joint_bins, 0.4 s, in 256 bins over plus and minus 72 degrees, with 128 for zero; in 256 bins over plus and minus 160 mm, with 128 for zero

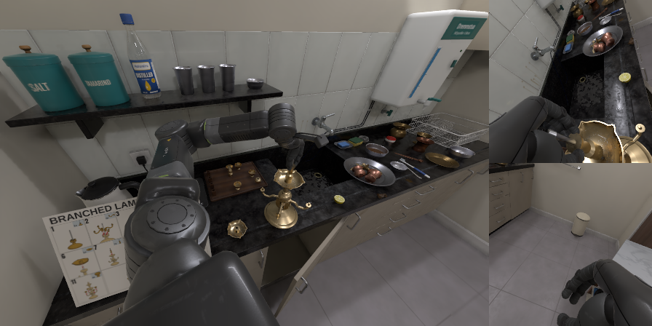R joints 87 123 -99 63 138 -69 -50, 95 -732 221, 9 32 -94, 96 -27 0, 19, tips 15 30 124, 23 64 125, 7 64 125, -10 40 66, -22 39 59. L joints 71 77 -58 122 61 -86 60, 426 367 299, 0 0 -100, -95 -33 0, 17, tips 17 -31 123, 24 -63 125, 6 -62 124, -10 -40 64, -21 -39 58. Torso joints 380. Base. Head 57 38. Camera 35 72 665, 43 66 -62, 84 -54 0

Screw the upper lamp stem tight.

128 128 128 128 128 128 128 51 128 128 128 128 128 128 128 128 128 128 128 128 128 128 128 123 135 132 110 174 156 39 3 127 127 128 129 130 128 129 129 128 128 128 127 129 127 126 128 128 128 128 128 128
